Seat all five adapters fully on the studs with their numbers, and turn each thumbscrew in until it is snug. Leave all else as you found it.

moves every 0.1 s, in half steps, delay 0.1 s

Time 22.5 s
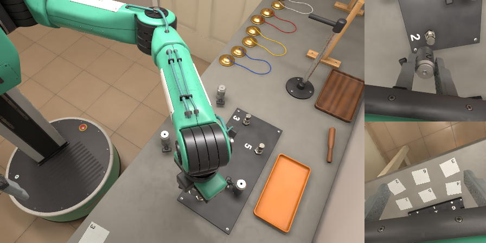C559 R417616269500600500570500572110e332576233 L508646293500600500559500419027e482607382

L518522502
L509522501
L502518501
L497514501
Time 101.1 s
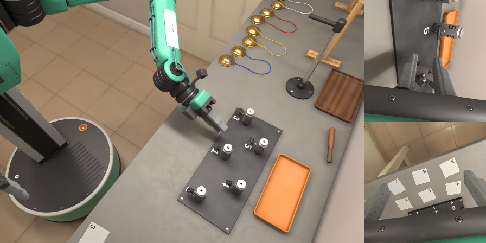C559 R417616269500600500570500572110e332576233 L531659338570552451548415478024e477613456

L526500500422444553500
L524502496424444554500e503516492
L525502494424444554500e504518486
L523500493424444554500e502522489
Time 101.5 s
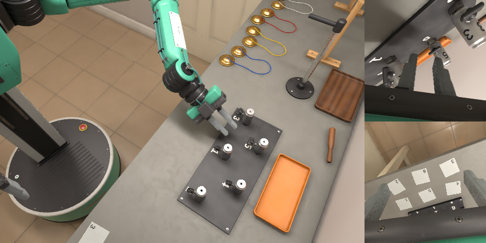C559 R417616269500600500570500572110e332576233 L538660338570552451572450548024e477617455

L519502493424444554500e502526485
L517502492424444554500e502526485
L517502492424444554500
L515500491424442554500
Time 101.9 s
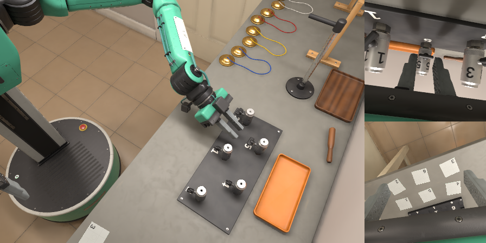C559 R417616269500600500570500572110e332576233 L542661336569552450548519586024e477623453

L513500491423442555500
L510500492424444554500
L509500494427446553500e497530486
L506500494436454545500e497528486
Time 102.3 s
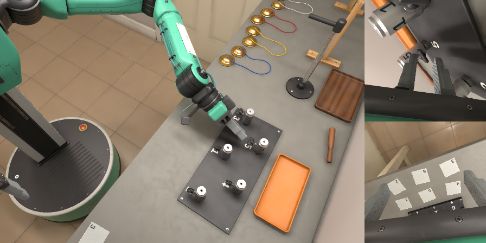C559 R417616269500600500570500572110e332576233 L545662334569552450491575566024e476630450

L503498495451464533500e497524489
L499500497474480519500
L500496500
L497496501500498500500
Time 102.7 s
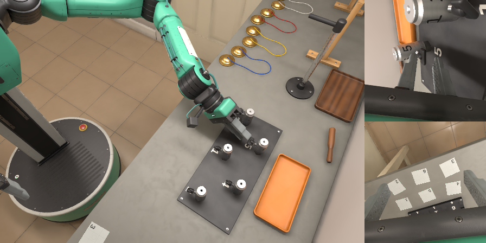C559 R417616269500600500570500572110e332576233 L546662334569552450469584544024e476633449

hold
L497498501
L500498500
L504500493
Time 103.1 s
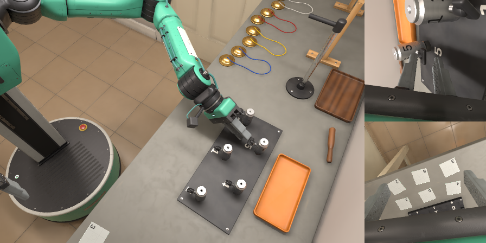C559 R417616269500600500570500572110e332576233 L546662334569552450469584544024e476633449

L510502488500500500493
L513506487
L512506489502502497500
L507502493516514486500
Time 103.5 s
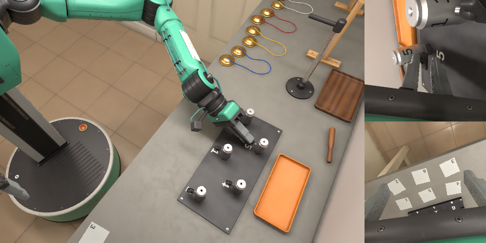C559 R417616269500600500570500572110e332576233 L550664331569552450469584545017e477635446

L501498498534526476500
L498498499553540460500
L498498499570552449500e512464496
L498496499574558445500
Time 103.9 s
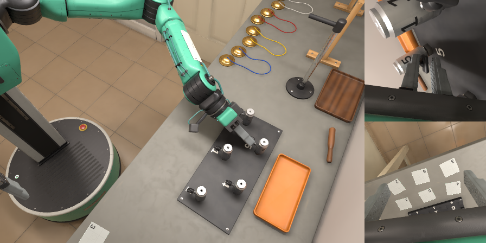C559 R417616270500600500570500572110e332576233 L550664331569552450509563577017e478629446

L498496499576558444500
L498498499577558445500
L498496499577558445500
L497496501577558445500e510466492
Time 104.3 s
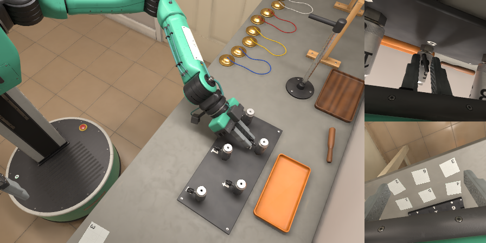C559 R417616269500600500570500572110e332576233 L550664330569552450560497580017e480623445

L494498501577556445500
L497498501576558444500
L497498501577558445500
L497498501577556445500e508466486
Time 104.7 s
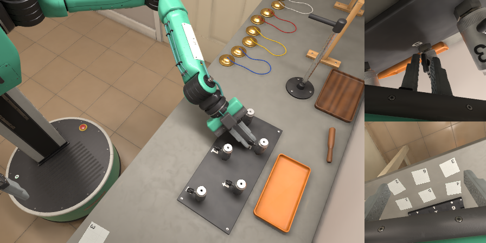C559 R417616270500600500570500572110e332576233 L550664331569551450569433527017e481616445

L497498498576558446500
L497500498576558446500
L498500499577558445500
L498500499577558445500
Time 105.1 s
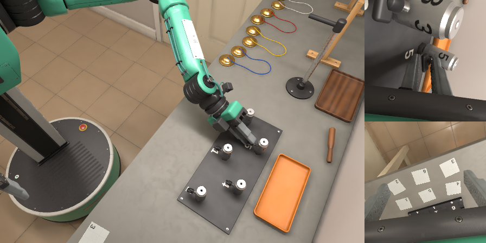C559 R417616269500600500570500572110e332576233 L550664331569552450531416456017e482609443

L498502499577558445500e508464484
L498502499577558445500
L497500501577556445500
L497500501576556446500
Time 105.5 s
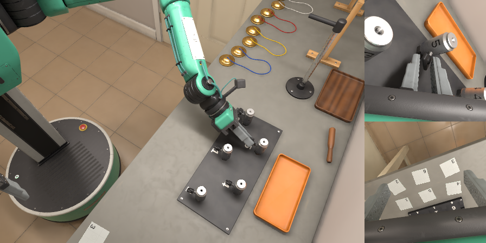C559 R417616269500600500570500572110e332577233 L550664331569552450464464414017e483601441

L498498499576558446500
L498494499577558445500e503482483
L497494501576558444500e501494494
L497498501576558444500e503502492
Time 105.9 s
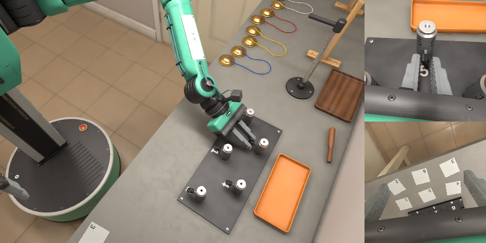C559 R417616269500600500570500572110e332576233 L550664331569552450431527432017e484597439

L497498501577558445500e503494488
L497498498577558445500e502486485
L497498498573556447500
L497500498564548455500
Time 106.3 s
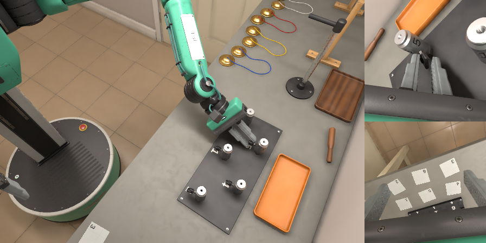C559 R417616270500600500570500572110e332577233 L550664331570551450438579495017e484593437

L498500499550536465500
L498500499528520482500
L498502499509508494500
hold
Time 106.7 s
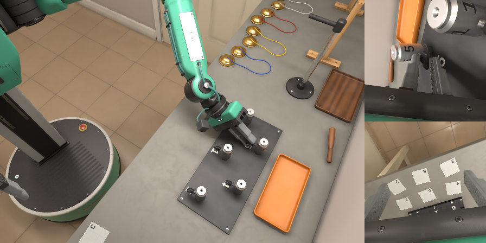C559 R417616269500600500570500572110e332577233 L550664330570551450455586525017e484589434

hold
L492496505480484516507
L486492508459468531500
L485490509442456544500
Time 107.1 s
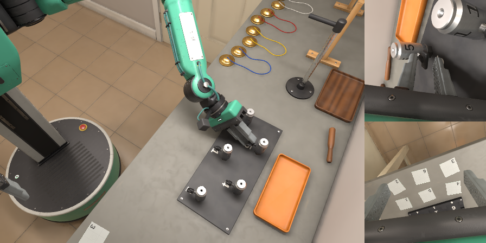C559 R417617269500600500570500572110e332577233 L549664331569551450444582506024e483591437

L486488510430448551500
L491490506427444553500
L496494502427444553500
L498498499425444552500
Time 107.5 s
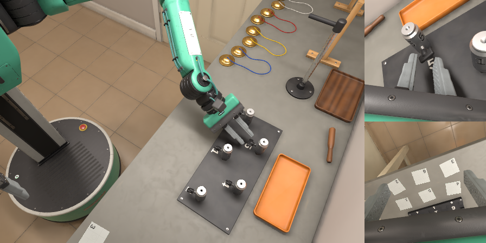C559 R417616270500600500570500572110e332576233 L547662332569552450428540443024e482600443

L498498499424444554500
L497496501426444555500
L497496501427444553500
L497496501427444553500e499526497
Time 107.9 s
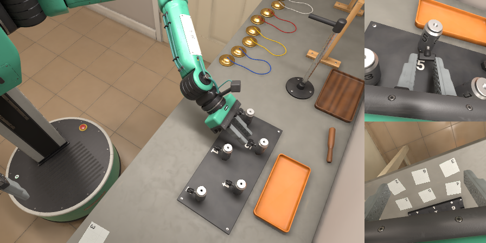C559 R417616270500600500570500572110e332576233 L547662333569552450459471414024e482608446

L497498501427444553500
L497498501425444552500
L498498499425444552500
L498496499426444555500
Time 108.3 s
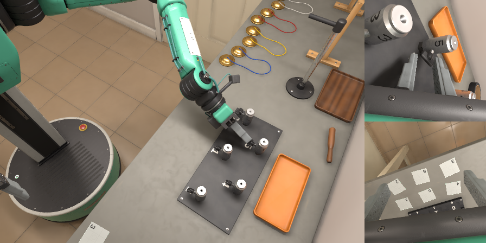C559 R417616269500600500570500572110e332576233 L548662333569551450516421441024e480614447

L496496500426444555500e498522499
L496496500427444553500
L498496499427444553500
L498498499427444553500
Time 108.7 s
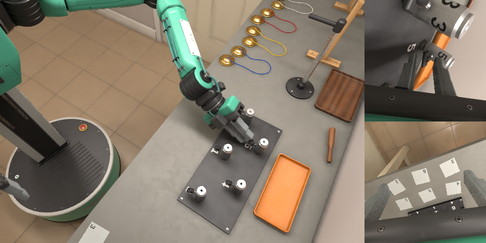C559 R417616269500600500570500572110e332576233 L548662332569552450563423507024e480619448

L497498501426444555500
L496496500424444554500e496526495
L497496501427444553500
L497496501427444553500
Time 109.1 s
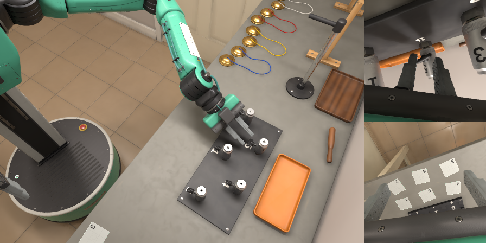C559 R417616269500600500570500572110e332576233 L547662332569552450568475569024e478625448

L497498501426444555500
L497498498426444555500e494530494
L498498499427444553500
L498496499427442553500
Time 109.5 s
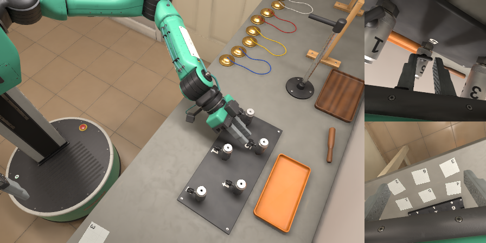C559 R417616269500600500570500572110e332576233 L547662332569552450529544585024e476632448

L497496501425444552500
L497496501425444552500e488542490
L497496501428446551500
L497496498439454544500
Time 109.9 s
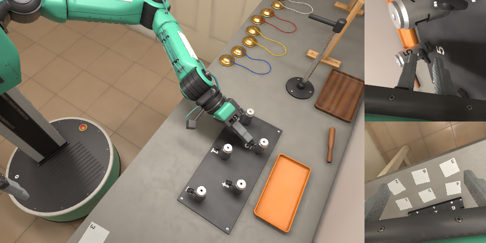C559 R417616270500600500570500572110e332576233 L547662333569552450471584546024e473641446

L497498498453464534500
L497498501474480519500
L497498501492494505500
hold
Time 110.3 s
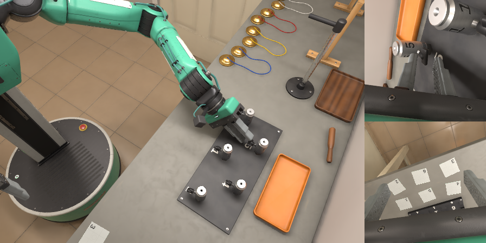C559 R417616269500600500570500572110e332576233 L547662333569552450451585520024e472647445

hold
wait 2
L501500494e506498490
L505504489500500500493
L507504488
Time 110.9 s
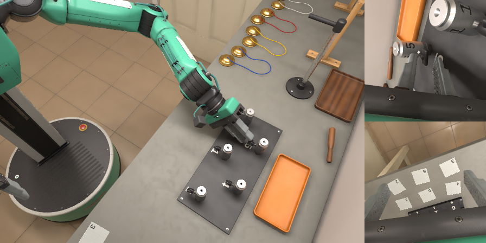C559 R417616270500600500570500572110e332576233 L548663332569552450451585520023e472646444

L505504492502502497500
L503502495517512487500
L501500498534524476500
L498498499552540462500
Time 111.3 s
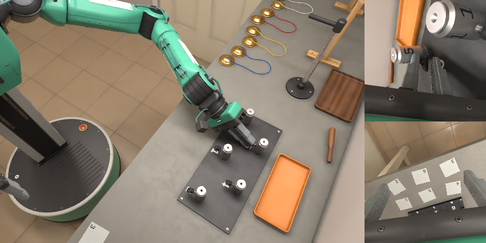C559 R417616270500600500570500572110e332576233 L550664330569552450459585531017e474645442

L497498501570552449500e517454506
L497498501574558445500
L497496501576558446500
L499496502577558445500
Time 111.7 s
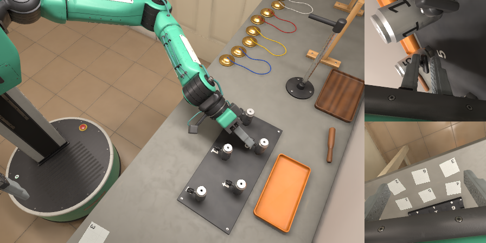C559 R417616269500600500570500572110e332576233 L550664330569552450511562578017e477635445

L499496502577558445500e513460499
L499498502577558445500
L501496503574558445500
L499498502574556445500
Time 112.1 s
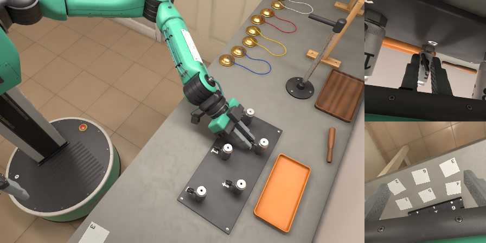C559 R417616269500600500570500572110e332576233 L550664330569552450561495579017e479627445

L497498501577556445500e509466496
L497498501577558445500
L497496501577558445500
L497498501577558445500
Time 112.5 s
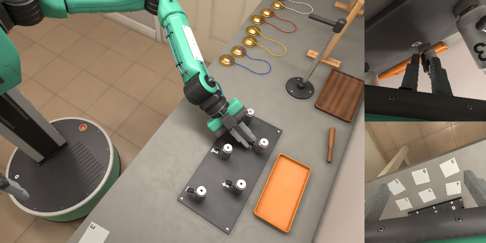C559 R417616269500600500570500572110e332576233 L550664331569552450569433526017e481620445

L497498501576558446500
L498500499576558446497e508470486
L498500499576558444500
L497500498576558444500
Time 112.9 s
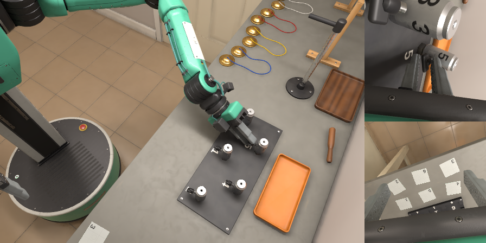C559 R417616270500600500570500572110e332576233 L550664331569552449530416455015e482613444

L498502499577556445500e508468484
L497502501577556445500
L497502501577558445500
L497500501578558447500
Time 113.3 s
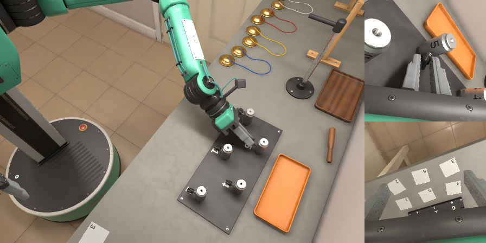C559 R417616269500600500570500572110e332576233 L550664330570551449470457415015e483606442

L497498501576556446503
L498496499576558444500e505458477
L498498499577558445500
L498496499577556445500e504472479
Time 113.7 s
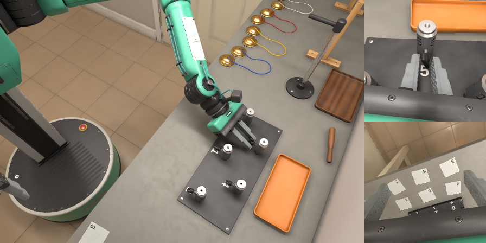C559 R417616270500600500570500572110e332577233 L550665330569552449431528434018e484597439

L497496501573554447497
L496498500555542461500
L497500498534526476500
L498500499517514487500
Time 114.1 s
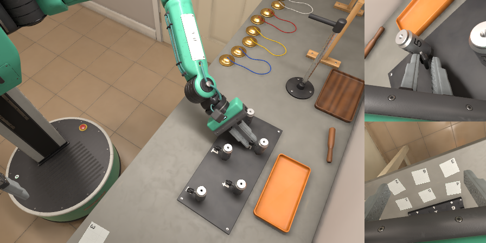C559 R417616270500600500570500572110e332576233 L551664331570552450434573483019e484593436

hold
hold
L489498503482486514504
L481496507460470529500
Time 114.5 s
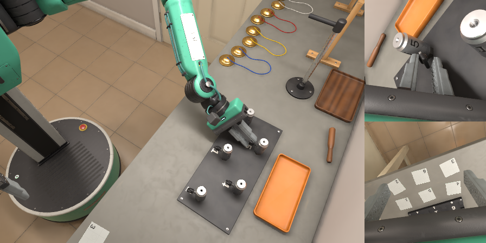C559 R417616269500600500570500572110e332577233 L551664331569552450435574486019e484593437

L477492514443458542500
L477490518430448551500
L477492518426444555500
L477494518424446556500
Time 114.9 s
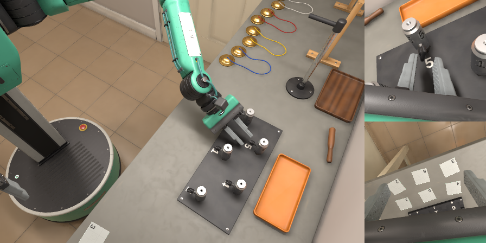C559 R417616270500600500570500572110e332576233 L546663334569552449430530436024e482602446

L478494519424446556500
L476492520426446555500
L476492523427446556500e486518529
L477492526426446558500e485512531
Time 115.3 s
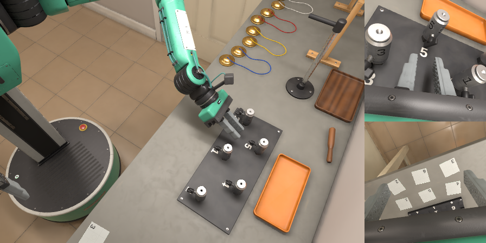C559 R417616269500600500570500572110e332576233 L541663338567552448465460415024e478607454

L479492527426448558500e483510534
L480492528428448559500
L483492527427446560500
L485494528428448561500
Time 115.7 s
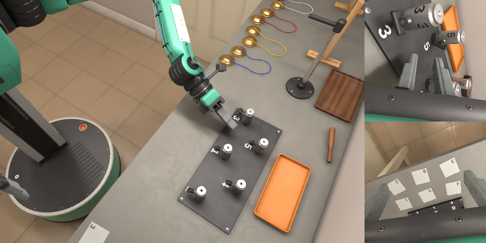C559 R417616269500600500570500572110e332576233 L537661344566552445524417450024e474610462

L489494529428448561500
L491494530430448562500
L495494530430448562500
L501496529430446562500
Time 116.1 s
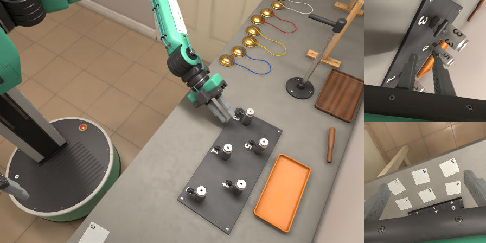C559 R417616269500600500570500572110e332576233 L535661351563552442570431515024e469610469

L505498527432446564500
L507498523434448565500
L508498521434448565500
L510498518432446566500
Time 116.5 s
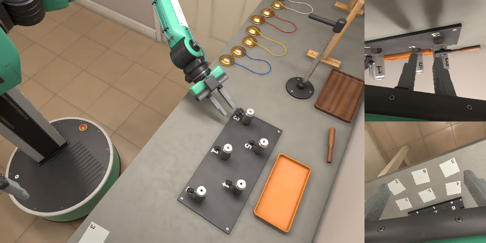C559 R417616269500600500570500572110e332576233 L537661357561552441573492568024e467610473

L511500516432446566500
L511500512434446565500
L512500507435444566500e504498498
L510502504435446566500
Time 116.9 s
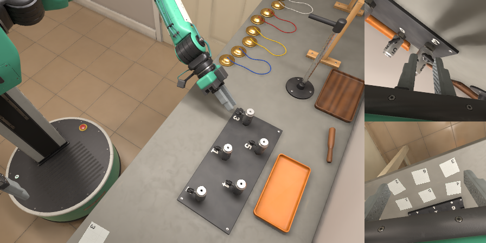C559 R417616270500600500570500572110e332576233 L540661360560552439527559576024e466610474

L506500501444454555500
L503502499459464543500
L501500498478480524500
hold
